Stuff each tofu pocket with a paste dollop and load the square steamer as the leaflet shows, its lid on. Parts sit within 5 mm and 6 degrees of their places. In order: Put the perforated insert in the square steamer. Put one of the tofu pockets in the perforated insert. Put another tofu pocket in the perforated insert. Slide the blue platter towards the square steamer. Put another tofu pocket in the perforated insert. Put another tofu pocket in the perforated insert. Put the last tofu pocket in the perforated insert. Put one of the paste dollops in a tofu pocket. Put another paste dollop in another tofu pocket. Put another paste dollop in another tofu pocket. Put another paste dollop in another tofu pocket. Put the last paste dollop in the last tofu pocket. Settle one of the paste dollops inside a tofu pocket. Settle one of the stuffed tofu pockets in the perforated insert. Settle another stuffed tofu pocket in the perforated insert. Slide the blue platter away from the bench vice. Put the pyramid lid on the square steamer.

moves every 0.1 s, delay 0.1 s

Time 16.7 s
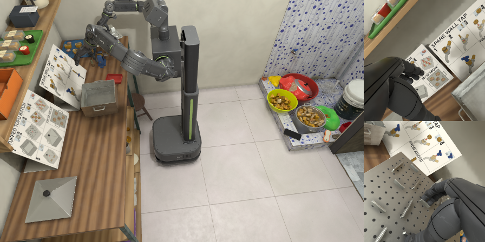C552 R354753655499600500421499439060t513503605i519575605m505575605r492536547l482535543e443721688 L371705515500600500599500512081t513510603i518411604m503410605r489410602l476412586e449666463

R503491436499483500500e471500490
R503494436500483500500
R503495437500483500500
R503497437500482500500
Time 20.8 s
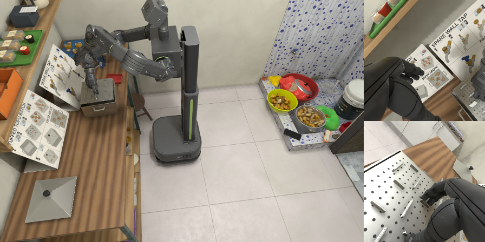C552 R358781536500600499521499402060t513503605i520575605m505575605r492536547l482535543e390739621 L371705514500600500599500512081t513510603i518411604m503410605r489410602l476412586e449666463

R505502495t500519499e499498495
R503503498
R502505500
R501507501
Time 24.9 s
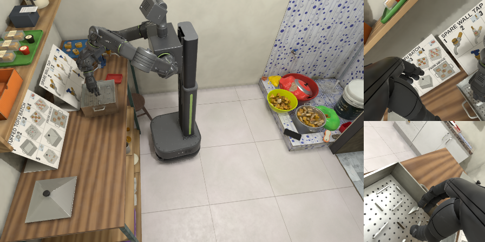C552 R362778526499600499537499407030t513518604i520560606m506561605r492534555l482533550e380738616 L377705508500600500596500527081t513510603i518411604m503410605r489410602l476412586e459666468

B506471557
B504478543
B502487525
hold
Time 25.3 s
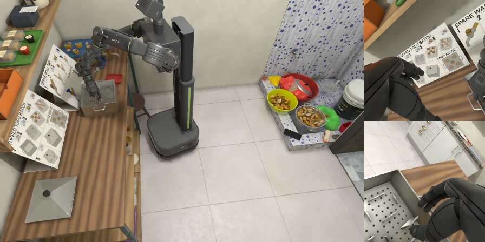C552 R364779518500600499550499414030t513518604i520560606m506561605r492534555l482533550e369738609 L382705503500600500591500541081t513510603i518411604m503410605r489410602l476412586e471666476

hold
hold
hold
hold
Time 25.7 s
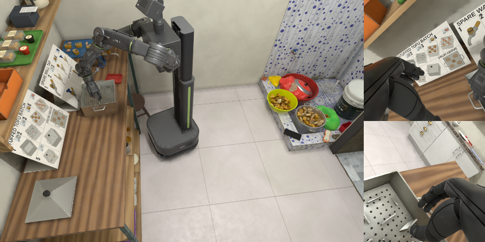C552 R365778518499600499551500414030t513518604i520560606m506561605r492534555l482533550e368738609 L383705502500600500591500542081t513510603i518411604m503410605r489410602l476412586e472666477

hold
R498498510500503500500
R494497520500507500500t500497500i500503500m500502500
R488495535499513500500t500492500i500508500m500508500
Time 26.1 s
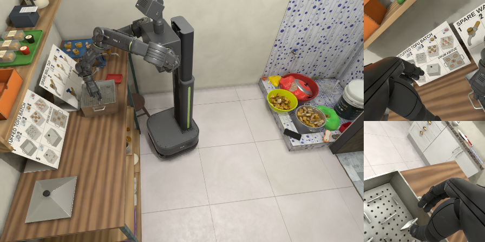C552 R365778519499600499550500413030t513518604i520560606m506561605r492534555l482533550e368738609 L383705502500600500591500542081t513510603i518411604m503410605r489410602l476412586e472666477

R484493546499517499500t500488500i500512500m500512500
R480492556499521499500
R479492561499523499500e500493567
R478493564499524499500
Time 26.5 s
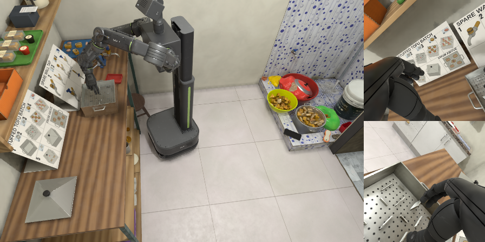C552 R359776534500600498531498405052t512507604i520572606m506572605r492534555l482533550e366738625 L383705502500600500591500542081t513510603i518411604m503410605r489410602l476412586e472666477

R478493565499524499500
R478493565499524499500
R477494565500524499500
R477494565500524500500
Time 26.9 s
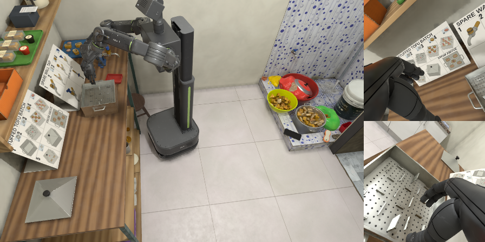C552 R352774555499600496504496400054t512506604i520573606m506573605r492534555l482533550e369736648 L383705503500600500591500542081t513510603i518411604m503410605r489410602l476412586e472666477

R477495565500524500500
R477496564499524500500
R477496564499524500500
R478497564499524500500
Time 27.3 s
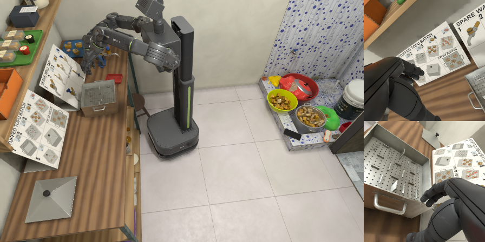C552 R344773576498600496476495403054t512506604i520573606m506573605r492534555l482533550e377733667 L383705503500600500591500542081t513510603i518411604m503410605r489410602l476412586e472666477

R478497564499525500500
R478498564499525500500
R478499564500525500500
R478501564500524500500
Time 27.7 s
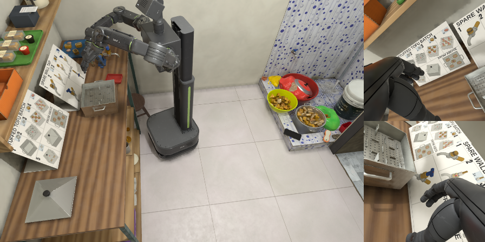C552 R336772598497600495450494414054t512506604i520573606m506573605r492534555l482533550e388729681 L383705503500600500591500542081t513510603i518411604m503410605r489410602l476412586e472666477

R478502563500524501500
R478503563500524501500
R478504563500524501500
R478506563500524501500
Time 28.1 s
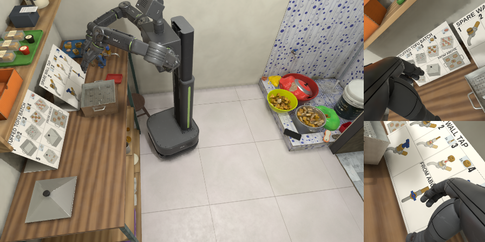C552 R328773619495600495428493431054t512506604i520573606m506573605r492534555l482533550e398724690 L383705503500600500591500542081t513510603i518411604m503410605r489410602l476412586e472666477

R478508564500525501500
R478510564500525501500
R478512563500525501500
R478514563500524502500
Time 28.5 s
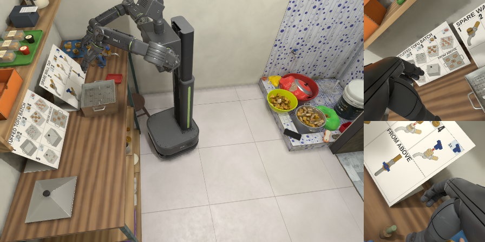C552 R320776640493600496412492454054t512506604i520573606m506573605r492534555l482533550e404721694 L383705503500600500591500542081t513510603i518411604m503410605r489410602l476412586e472666477

R478517563500524502500
R479521563500524502500
R479524561500524501500
R481529555500522501500
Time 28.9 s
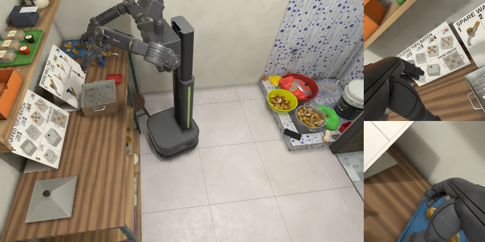C552 R313782662491600497402491480054t512506604i520573606m506573605r492534555l482533550e406720695 L383705503500600500591500542081t513510603i518411604m503410605r489410602l476412586e472666477

R484532546501519501500
R489532532501513501500
R494528519501508501500
R498519508
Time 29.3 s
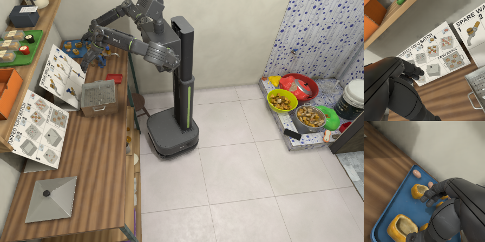C552 R307792677490600499400490500054t512506604i520573606m506573605r492534555l482533550e403723693 L383705503500600500591500542081t513510603i518411604m503410605r489410602l476412586e472666477

R500509502
hold
hold
hold
hold
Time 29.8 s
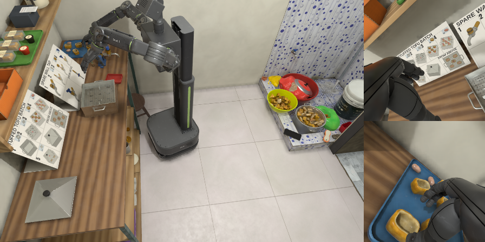C552 R307796678490599500401490502054t512506604i520573606m506573605r492534555l482533550e402725692 L383705503500600500591500542081t513510603i518411604m503410605r489410602l476412586e472666477

hold
R501499498
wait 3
R502506499
R502513499
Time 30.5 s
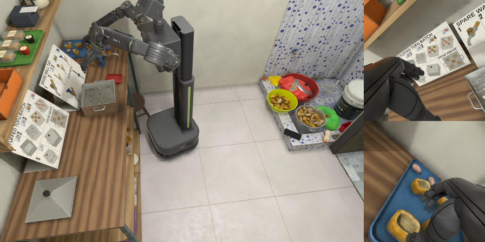C552 R307796678490599500401490502054t512506604i520573606m506573605r492534555l482533550e402725692 L383705503500600500591500542081t513510603i518411604m503410605r489410602l476412586e472666477

R502521499500501500500
R501523499
R501522500
R501518500
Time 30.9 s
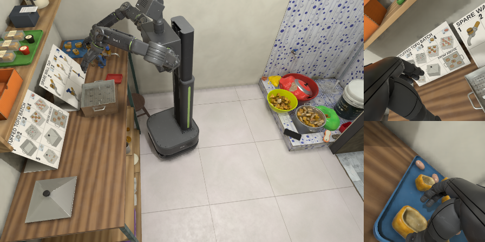C552 R307802678490599500401490503054t512506604i520573606m506573605r492534555l482533550e400727691 L383705503500600500591500542081t513510603i518411604m503410605r489410602l476412586e472666477

R501510500
hold
hold
Rt500504500i500498500m500497500
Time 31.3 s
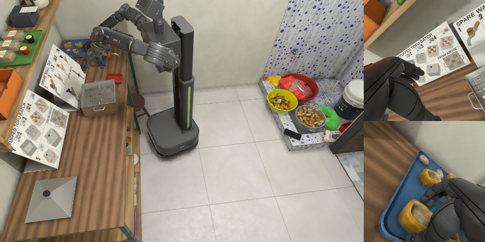C552 R307807678490599500401490503054t512506604i520573606m506573605r492534555l482533550e399729690 L383705503500600500591500542081t513510603i518411604m503410605r489410602l476412586e472666477

Rt500506500i500496500m500495500
Rt500506500i500496500m500495500
Rt500505500i500496500m500495500
Rt500504500i500496500m500495500
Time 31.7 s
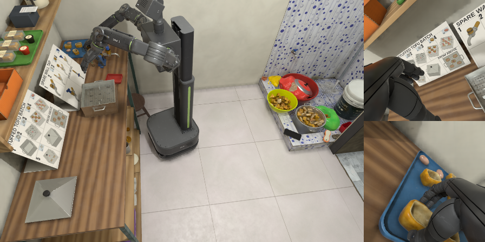C552 R307807678490599500401490503045t513512604i520569606m506568605r492534555l482533550e399729690 L383705503500600500591500542081t513510603i518411604m503410605r489410602l476412586e472666477

Rt500504500i500495500m500495500
Rt500499500i500495500m500499500
Ri500495500
Rt500504499i500499499m500497499l500500499
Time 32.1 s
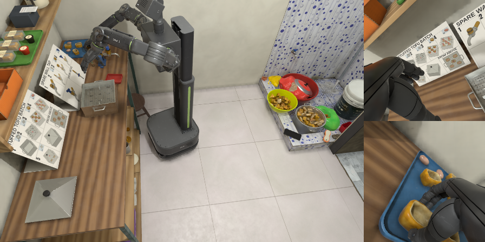C552 R307807678490599500401490503040t513512604i520564606m506565606r492534555l482533550e399729690 L383705503500600500591500542081t513510603i518411604m503410605r489410602l476412586e472666477

Rt501508499r500500498l500500498
R502498499i500499499m500497499
R502491498t500506500i500498500r500500497l500500498
R502481494i500497500l500500498
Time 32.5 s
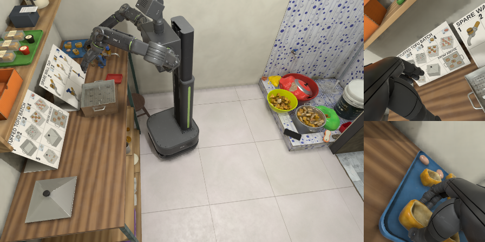C552 R307807677490599500401490503038t513514604i520565605m506564605r492534553l482533548e399729690 L383705503500600500591500542081t513510603i518411604m503410605r489410602l476412586e472666477

R502470482500499501500t500504500r500500498
R503464469r500501498l500501498
R504465453500498500500t500505500m500496500
R504469442500497500500
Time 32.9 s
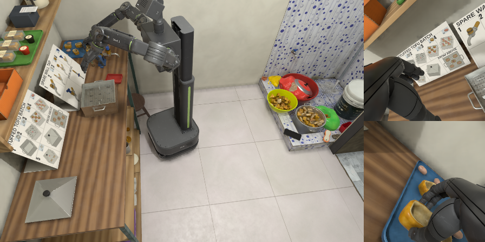C552 R307798671489599500401489502037t513514604i520564605m506563605r492534551l482534546e401726691 L383705503500600500591500542081t513510603i518411604m503410605r489410602l476412586e472666477

R504475434500497500500
R505480430500496500500
R505484428
R506486429500496500500
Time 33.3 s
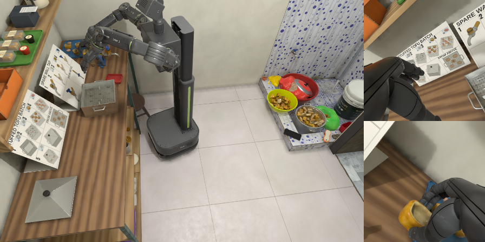C552 R308790650489599500401489499036t513515605i520563605m506563605r492534550l482534546e398727690 L383705503500600500591500542081t513510603i518411604m503410605r489410602l476412586e472666477

R508488429
R510488429500496500500t500506499i500497500m500496499e474514475
R512489428500496500500
R514489429500496500500
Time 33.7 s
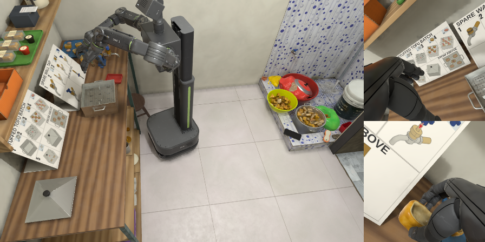C552 R310786626490599500401490495035t513515605i520563605m506562605r492534550l482534546e391732683 L383705503500600500591500542081t513510603i518411604m503410605r489410602l476412586e472666477

R517489429499496500500
R520489430499496500500
R523489431
R526489432500496500500e476511460
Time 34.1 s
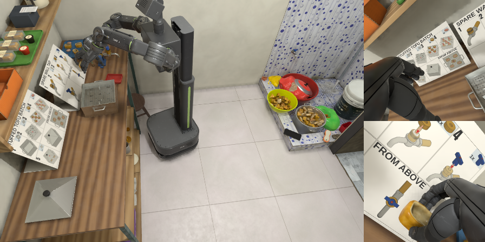C552 R315783603490599499401490490034t513516605i520563605m506562605r492534550l482534546e382737673 L383705503500600500591500542081t513510603i518411604m503410605r489410602l476412586e472666477

R528489433e475503457
R530490434500496500500e475494456
R531490435500496500500e475484454
R533490436500496500500e475471451
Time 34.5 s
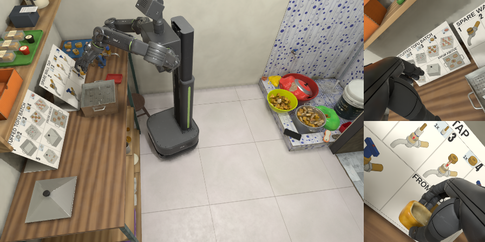C552 R324780580490599499401490487034t513516605i520562605m506562605r492534550l482534546e374739659 L383705503500600500591500542081t513510603i518411604m503410605r489410602l476412586e472666477

R534490436500496500500e476460444
R534492438500497500500e480457441
R532494441500497500500e486464441
R530498446500497500500e491470443
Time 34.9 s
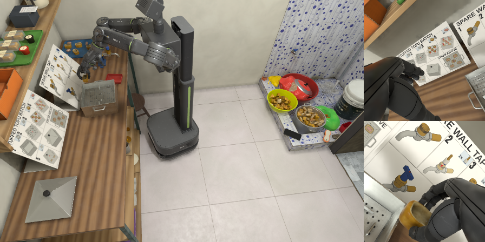C552 R335777559489599498402489483034t513516605i520562605m506562605r492534550l482534546e366728642 L383705503500600500591500542081t513510603i518411604m503410605r489410602l476412586e472666477

R524503457e496479454
R518507470499498500500e499484464 Le498500499
R510506484e500491480
hold
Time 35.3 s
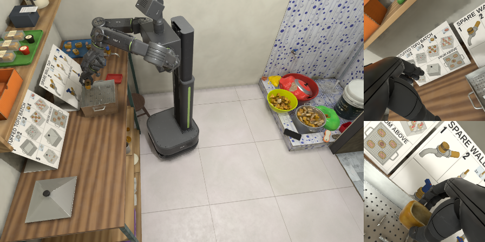C552 R342778545489599498403489481034t513516605i520562605m506562605r492534550l482534546e364720626 L383705502500600500591500542081t513510603i518411604m503410605r489410602l476412586e472666477

R502501499
hold
hold
hold
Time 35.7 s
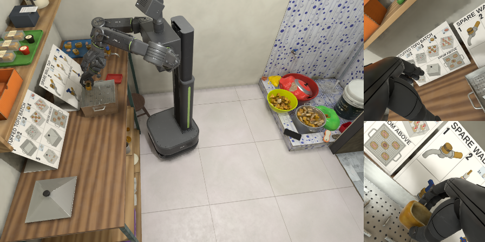C552 R343779544489599497403489480034t513516605i520562605m506562605r492534550l482534546e364719623 L383705502500600500591500542081t513510603i518411604m503410605r489410602l476412586e472665477

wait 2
R501499502
hold
R500499502
R500499501501500500500
hold
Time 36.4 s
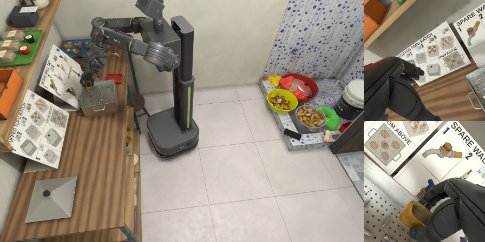C552 R343779544490599497403489480034t513516605i520562605m506562605r492534550l482534546e364719624 L383705502500600500591500542081t513510603i518411604m503410605r489410602l476412586e472665477

R501499501t501506499i499498500
hold
R501504501
R500513502e500500497
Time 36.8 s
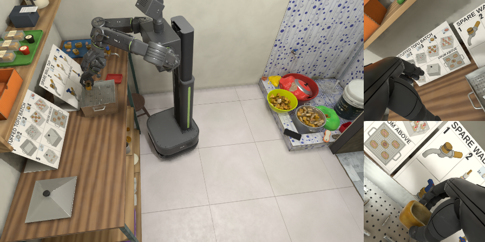C552 R343779544490599498403490480034t513516605i520563605m506562605r492534550l482534546e364718623 L383705502500600500591500542081t513510603i518411604m503410605r489410602l476412586e472665477

R499522502e501498493
R499528502e501495488
R499529501e500501489
R500525500e500505490
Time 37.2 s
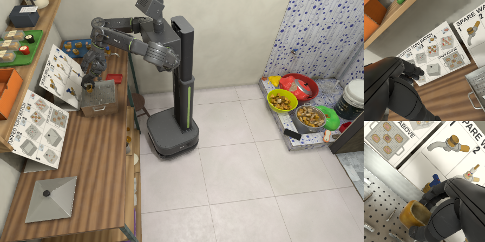C552 R342786544490599498403489480034t513516604i520563605m506562605r492534550l482534546e364718622 L383705502500600500591500542081t513510603i518411604m503410605r489410602l476412586e472665477

R501518501t500503500i500499500m500498500
R501510501t500499500i500500501m500499500
Ri500501500m500501500
Rt500498500i500502500m500502500
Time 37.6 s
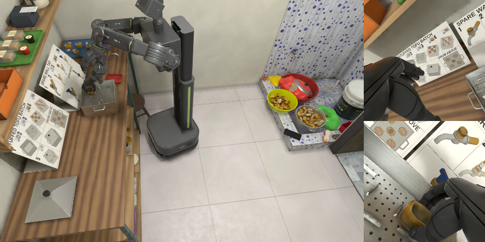C552 R342792544490599498403489480035t513515605i520563606m506562606r492534550l482534546e364720619 L383705502500600500591500542081t513510603i518411604m503410605r489410602l476412586e472665477

Rt500498500i500503500m500503500
Rt500497500i500503500m500503500
Rt500495500i500505500m500506500r500500502l500500501
hold
Rl500500501
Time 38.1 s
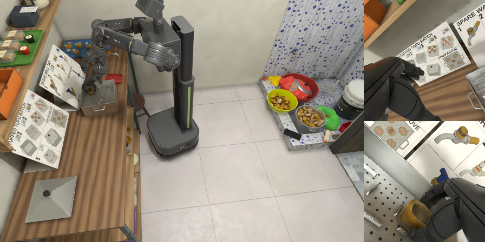C552 R342792544490599498403489480043t513512605i520567606m506567606r492534551l482534546e364720619 L383705502500600500591500542081t513510603i518411604m503410605r489410602l476412586e472665477

Rr500500502l500500501
Rl500500501
Rt499500500m499500500r500500502l500500501
Rr500499502l501499503
hold
Rr500500501l500500501
Rl500500501
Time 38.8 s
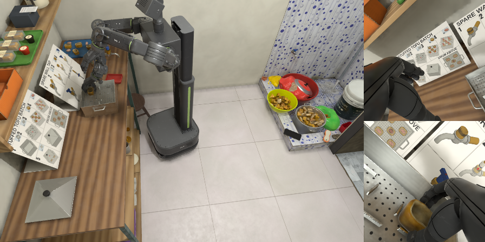C552 R342792545490599498403489480048t512509605i520570606m505570606r492534555l482533550e364720619 L383705502500600500591500542081t513510603i518411604m503410605r489410602l476412586e472665477

R501498501
R500490503500501500500
R497480508500502500500t500497500i500503500m500503500e500486507
R491471520500506500500e500474515
R484467533500510499500e501469524
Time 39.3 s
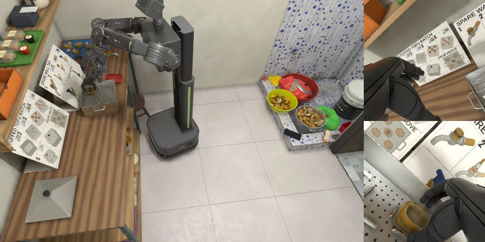C552 R341789546490599498402489481051t512508605i520571606m505571606r492534555l482533550e364718620 L383705502500600500591500542081t513510603i518411604m503410605r489410602l476412586e472665477

R477469547500514499500e502472534
R473475557500517498500e505471537
R470481563500519498500e506478538
R469485565500520498500e507485539
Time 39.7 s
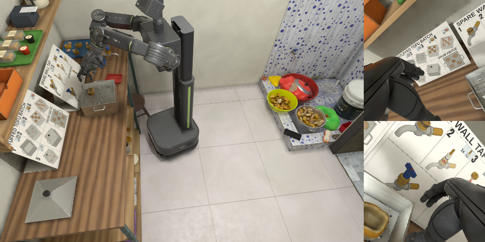C552 R334779561491600499400491497054t512506605i520573606m505573606r492534555l482533550e365709630 L383705502500600500591500542081t513510603i518411604m503410605r489410602l476412586e472665477

R469490566500520499500e508493541
R469493567501520499500e509499541
R471497568501520499500e510502539
R473498568501520499500e510504535
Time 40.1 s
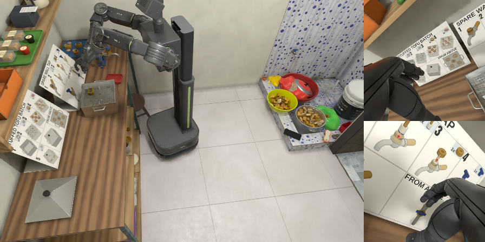C552 R323776583493600501402492519054t512506605i520573606m505573606r492534555l482533550e368705644 L383705503500600500591500542081t513510603i518411604m503410605r489410602l476412586e472665477

R476502569500520499500e511506534
R478504570500521499500e512507533
R480506570500521499500e512509530
R482508571500521499500e513509529
